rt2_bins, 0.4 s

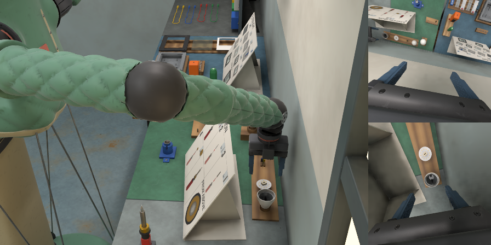R 825 -119 169, -1 0 -100, 100 -4 -1, 76. L 822 362 639, 0 0 -100, 0 100 0, 110. Camera 718 -1155 1037, -11 82 -56, 99 11 -4

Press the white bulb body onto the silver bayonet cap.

0 131 128 81 128 128 128 78 128 128 128 128 128 128 0
